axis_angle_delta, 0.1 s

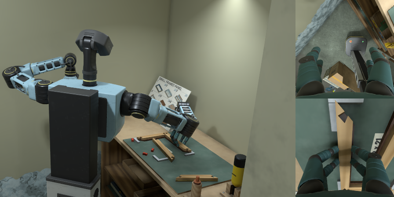R 522 -362 35, 0 1 -100, -68 73 1, 23, tips 18 -20 130, 19 20 131, -19 20 131, -19 -20 131. L 333 240 280, 0 0 -100, 0 -100 0, 112, tips 19 66 131, 19 -66 131, -19 -66 131, -19 66 131. Base. Camera -1313 -617 886, 92 23 -30, 26 -96 6

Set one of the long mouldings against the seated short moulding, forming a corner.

right position: 0.0 0.0 -0.5; rotation: -0.90 -0.36 0.24 0.1; gripper: 0.9; thumb: 0.0 2.0 -0.8; index: 0.0 -3.2 -1.6; middle: 0.0 -3.2 -1.6; ring: 0.0 3.0 -1.5
left position: 0.0 0.0 0.0
base: 0.0 0.0 0.0
